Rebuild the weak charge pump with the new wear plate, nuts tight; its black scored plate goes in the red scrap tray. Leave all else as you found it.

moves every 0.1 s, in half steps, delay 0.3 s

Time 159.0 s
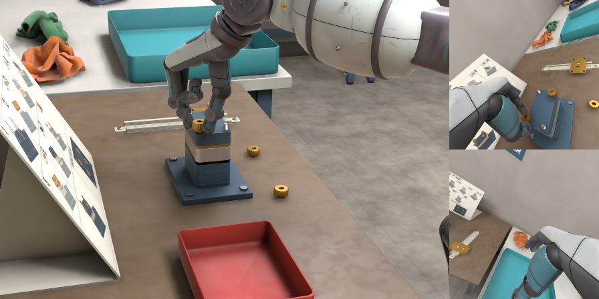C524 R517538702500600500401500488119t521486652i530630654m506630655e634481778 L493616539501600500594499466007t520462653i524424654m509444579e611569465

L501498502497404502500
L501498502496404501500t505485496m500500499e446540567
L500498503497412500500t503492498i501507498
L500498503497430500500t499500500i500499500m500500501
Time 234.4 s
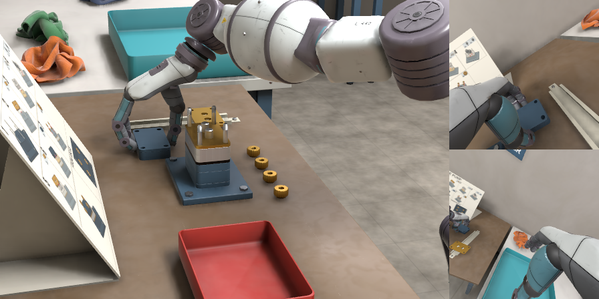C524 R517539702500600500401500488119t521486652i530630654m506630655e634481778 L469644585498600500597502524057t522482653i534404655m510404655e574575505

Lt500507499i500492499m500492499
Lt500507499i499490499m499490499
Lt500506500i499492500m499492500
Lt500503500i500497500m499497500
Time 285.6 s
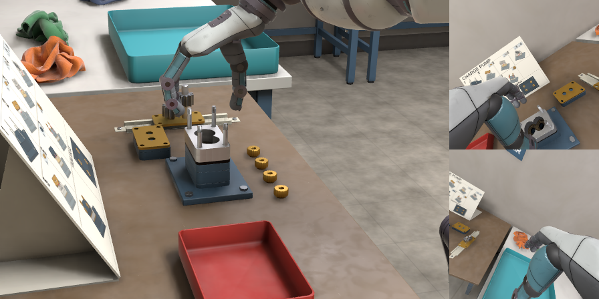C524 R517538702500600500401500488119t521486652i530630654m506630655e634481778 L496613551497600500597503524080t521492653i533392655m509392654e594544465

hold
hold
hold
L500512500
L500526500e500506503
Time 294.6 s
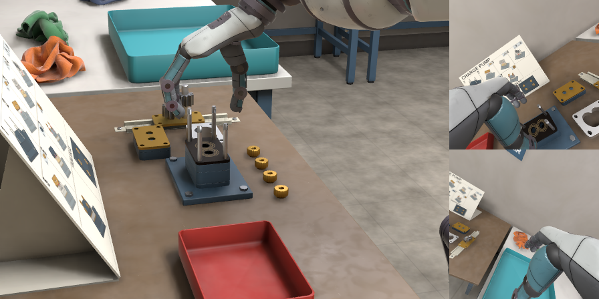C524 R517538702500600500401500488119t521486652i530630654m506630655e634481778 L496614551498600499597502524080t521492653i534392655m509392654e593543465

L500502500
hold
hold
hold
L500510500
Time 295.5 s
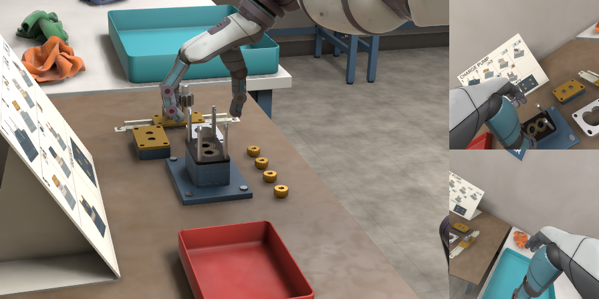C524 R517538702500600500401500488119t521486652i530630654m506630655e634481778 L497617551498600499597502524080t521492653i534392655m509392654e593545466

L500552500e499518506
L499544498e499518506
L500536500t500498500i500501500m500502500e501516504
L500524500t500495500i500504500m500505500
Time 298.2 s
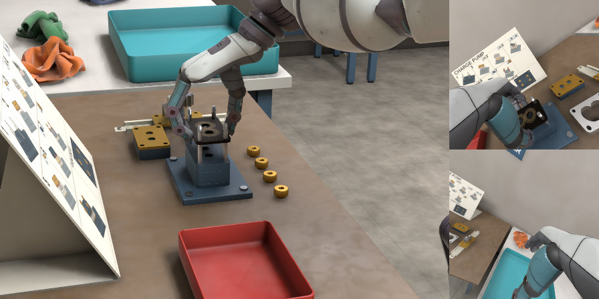C524 R517538702500600500401500488119t521486652i530630654m506630655e634481778 L496620551497600499597503524054t521480653i534406655m509406655e593546466

L510466444499530498500
L514484423502538499500
L515496418502540499500
L513502416502540499500e574468455
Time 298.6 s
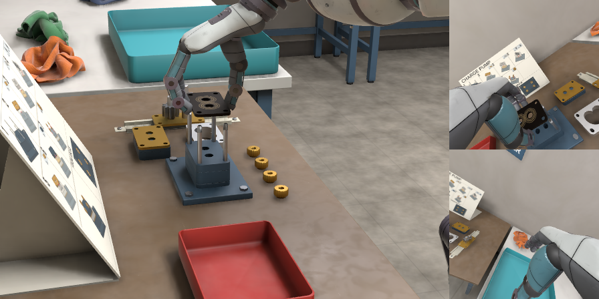C524 R517539702500600499401500488119t521486652i530630654m506630655e634481778 L497610547497600499598503517054t521480653i534406655m509406655e595541463

L512502417500540500500e566466461
L513502419500540500500e563468467
L515504418502540499500e558476473
L512498417503540500500e550476479
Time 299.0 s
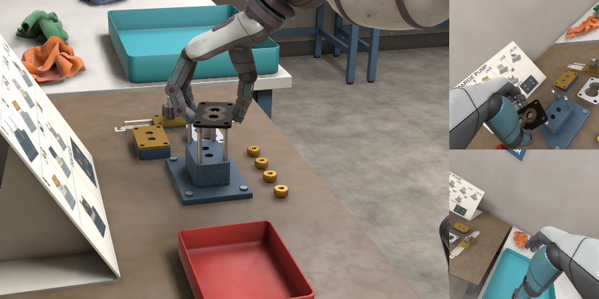C524 R517538701500600500401500488119t521486652i530630654m506630655e634482778 L500609531498600500599502489054t521480653i534406655m509406655e610535453

L513502416502540499500e541480484
L513506416502540499500
L510502419502540499500
L510500419500540500500
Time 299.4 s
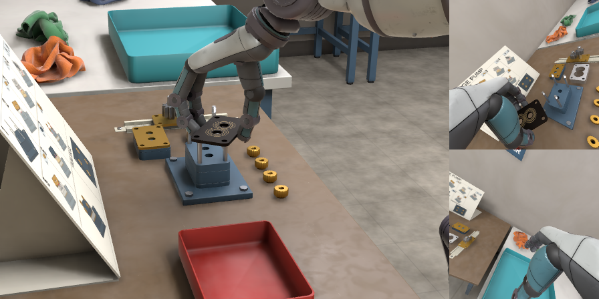C524 R517538702500600500401500488119t521486652i530630654m506630655e634481778 L503610512498600500591502458054t521480653i534406655m509406655e624528446

L513502419500540500500
L513502419502538499500
L513502419502538499500
L513502419500540500500e490506503
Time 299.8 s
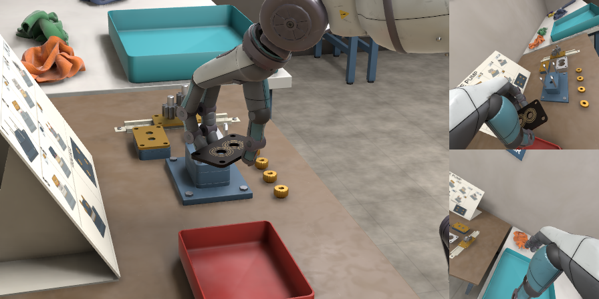C524 R517538702500600500401500488119t521486652i530630654m506630655e634481778 L504610498498600501577502436054t521480653i534406655m509406655e628528445

L513504419499540498500e479506506
L511510426499540498500e470510510
L510522434500540497500
L507542457499540496500
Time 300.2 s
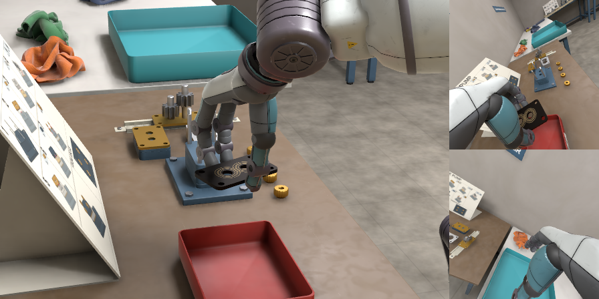C524 R517539702500600500401500488119t521486652i530630654m506630655e634481778 L507611479498600502553503416054t521480653i534406655m509406655e628530445

L504554479498536497500
L500556497498524497500
L500548500
L501540502
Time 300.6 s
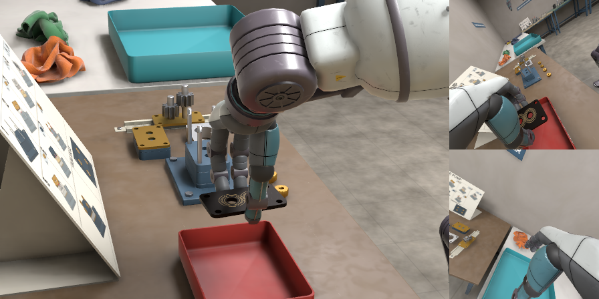C524 R517538702500600500401500488119t521486652i530630654m506630655e634481778 L509616470499600503531504405054t521480653i534406655m509406655e622534448

L503532498
L500522500498500501500t501473495m500513496e496502501
L500516500
hold
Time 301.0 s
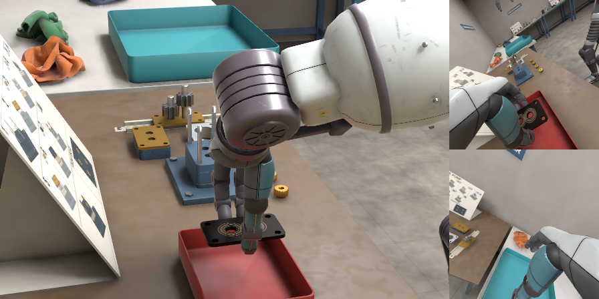C524 R517538702500600500401500488119t521486652i530630654m506630655e634481778 L509627469500600503524503403054t521480653i534406655m509406655e616540451

hold
L501498502
L501500502
hold
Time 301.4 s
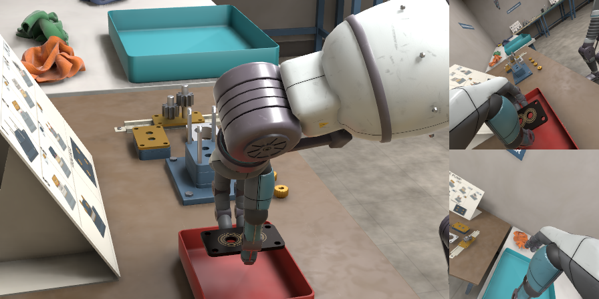C524 R517538702500600500401500488119t521486652i530630654m506630655e634481777 L509629469499600502524502403054t521480653i534406655m509406655e616539451

hold
L501506502
L502516503
L502526503
L500532503
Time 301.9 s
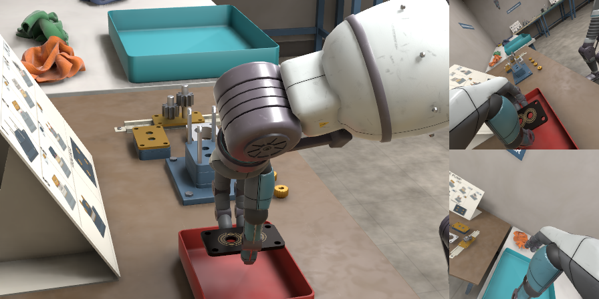C524 R517538702500600500401500488119t521486652i530630654m506630655e634481777 L509629469499600502524502403054t521480653i534406655m509406655e616540451

L500538500
L500538500
L500534500
L501526502
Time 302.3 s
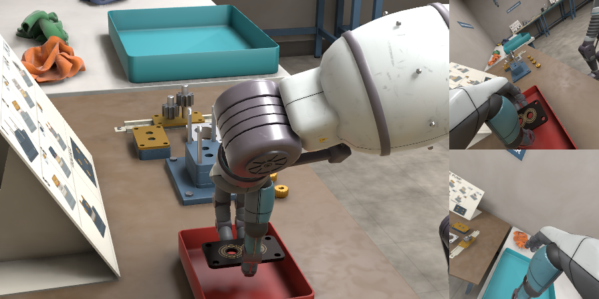C524 R517538702500600500401500488119t521486652i530630654m506630655e634482778 L509636470499600502524502403054t521480653i534406655m509406655e614543452

L500516500
L500508500
L500504500
hold
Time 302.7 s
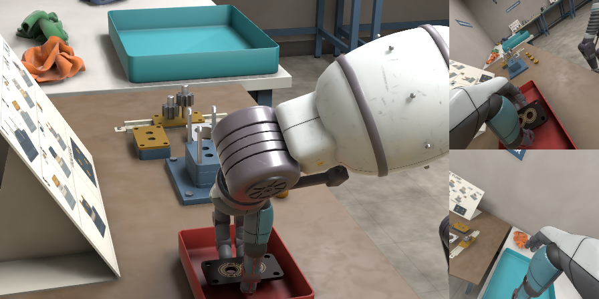C524 R517538702500600500401500488119t521486652i530630654m506630655e634481777 L509642470499600502524502403054t521480653i534406655m509406655e613546454

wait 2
Lt501486498i499507499m500507498
Lt501500500i500501500m500501500
Lt500501500i500499500m500499500
hold
R500500500 Lt500499500i500499500m500499500
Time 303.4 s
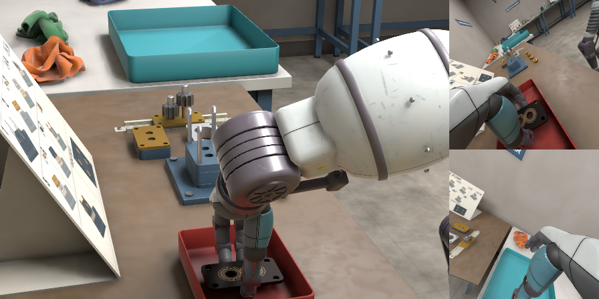C524 R517538702500600500401500488119t521486652i530630654m506630655e634481778 L509643470499600502524502403054t521480653i534406655m509405655e613547454

Lt500502500i500496500m500497500
Lt500505500i500493500m500493500
Li500493500
Li500496500
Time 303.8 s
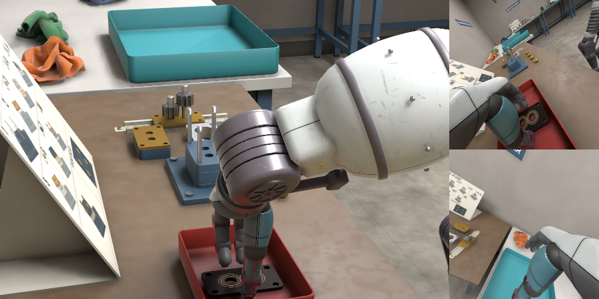C524 R517538702500600500401500488119t521486652i530630654m506630655e634481778 L509643470499600502524502403057t521482653i534405655m509404655e613546454

hold
hold
hold
L500486500t500503500i500497500m500497500e500488497
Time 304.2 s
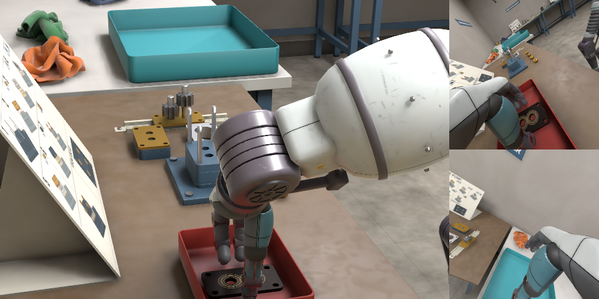C524 R517539702500600500401500488119t521486652i530630654m506630655e634481777 L509643470499600502524502403068t521487653i534398655m509398655e613547454

L500472500t500505500i500495500m500495500e505480494
L498450501e510474490
L499440508500498500500e515474486
L487430533500486500500e519468482
L480432559502474499500e522468483
L471444583502468499500e516472488
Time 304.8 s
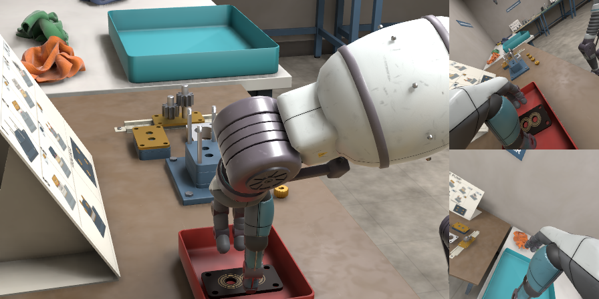C524 R517539702500600500401500488119t521486652i530630654m506630655e634481778 L509636470499600502524502403077t521491653i534393655m509393655e615542452

L465454595501468502500e507478492
L463464602501468502500e496482498
L463464602501466502500
L463464602501466502500
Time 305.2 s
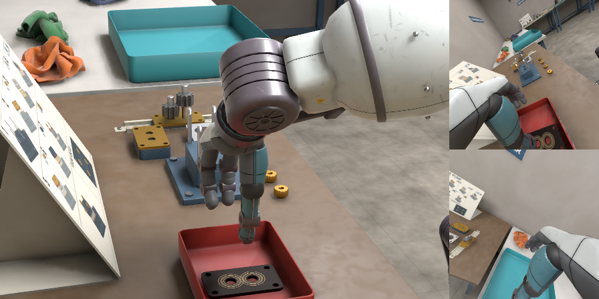C524 R517538702500600500401500488119t521486652i530630654m506630655e634481778 L505624480500600502539502408078t521491653i534393655m509393655e618537450

L466466603501466502500
L463466602501466502500e466474511
L463468602501466502500
L463476605501468502500
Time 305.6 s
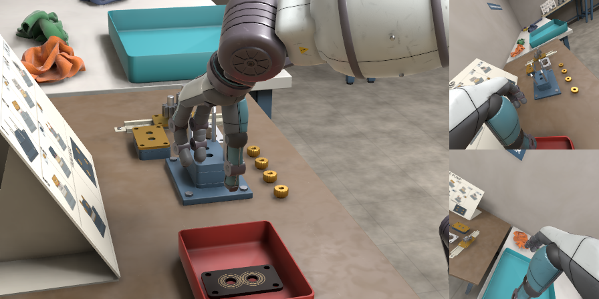C524 R517539702500600500401500488119t521486652i530630654m506630655e634481777 L497616504499600501562501421078t521491653i534393655m509393655e614532450

L463486605500468503500
L461492606500466503500e436490535
L461496606500466503500e431496541
L461500606500466500500e428508548
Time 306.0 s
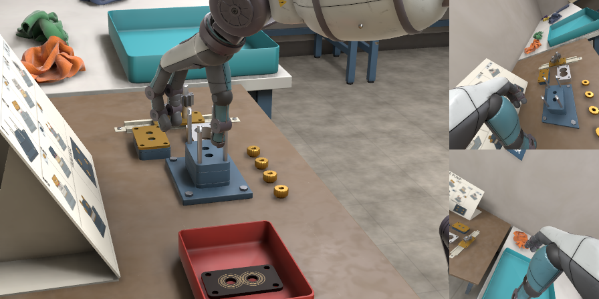C524 R517538702500600500401500488119t521486652i530630654m506630655e634481777 L491610522499600502577502436078t521491653i534393655m509393655e608528453

L462500608500468500500e427518556
L459500607500466503500e427522562
L461502606498466504500e424524569
L463516605498466501500e423532577
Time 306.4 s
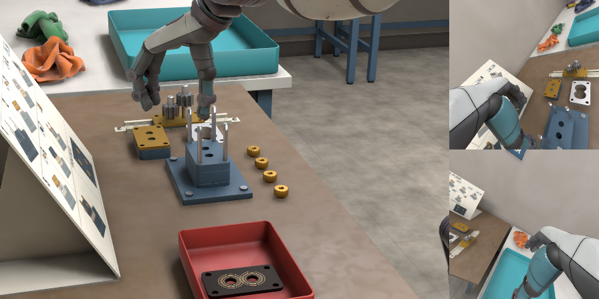C524 R517539702500600500401500488119t521486652i530630654m506630655e633481777 L483609544499600501590502457078t521491653i534393655m509393655e594528461

L463526599498466501500e427536585
L466548587498466501500e437546585
L475568572498466501500e447554582
L482572555498466501500e460556572
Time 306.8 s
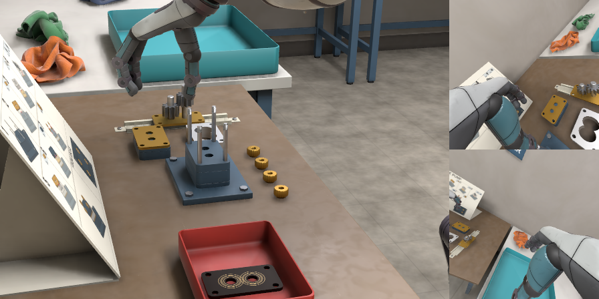C524 R517539702500600500401500488119t521486652i530630654m506630655e633481777 L475610566498600501598502479078t521491653i534393655m509393655e578533475

L485562539498468501500e468548563
L488546524498468501500e478538553
L494532515498472501500e482528542
L497516510498480501500
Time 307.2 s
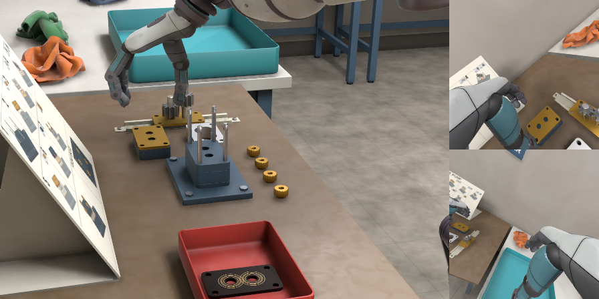C524 R517539702500600500401500488119t521486652i530630654m506630655e633481777 L470622582498600501600502503078t521491653i534393655m509393655e567542492

hold
hold
L499500498
L502502499500498500500
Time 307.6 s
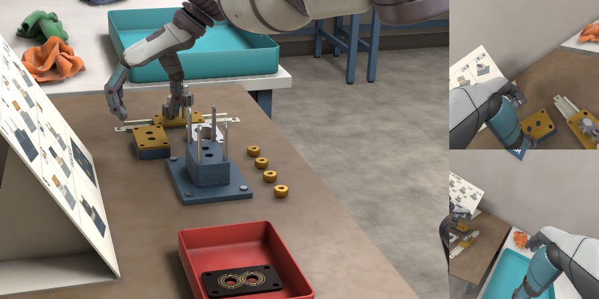C524 R517539702500600500401500488119t521486652i530630654m506630655e634481777 L468629586498600500597502523078t521491653i534393655m509393655e563549501

L500502500
hold
hold
L502512499
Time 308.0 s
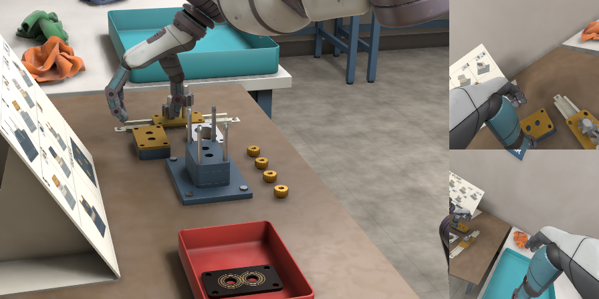C524 R517538702500600500401500488119t521486652i530630654m506630655e634481777 L468629586498600500597502524078t521491653i534393655m509393655e563549501

L502524499
L502538499
L502544499
L503544500e502516509
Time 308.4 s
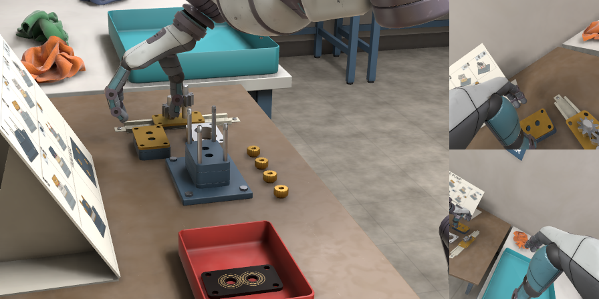C524 R517538702500600500401500488119t521486652i530630654m506630655e634481778 L468630586498600500597502524078t521491653i534393655m509393655e564550501

L503534500t500498500i500501500m500502500
L500522500t500495500i500504500m500505500
L502516499m500505500
L500506500t500496500i500504500m500505500
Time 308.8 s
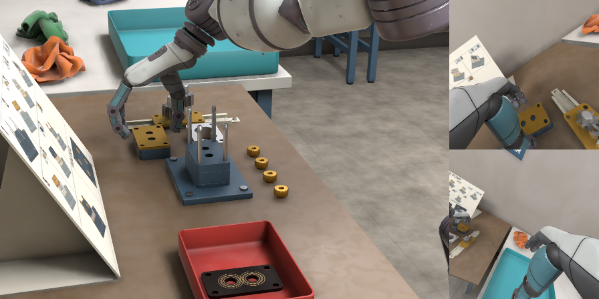C524 R517538702500600500401500488119t521486652i530630654m506630655e634481778 L469639585498600500597502524078t521491653i534393655m509393655e564554503

L500500500t500496500i500504500m500505500
Lt500496500i500505500m500505500
Lt500496500i500505500m500505500
Lt500496500i500505500m500505500
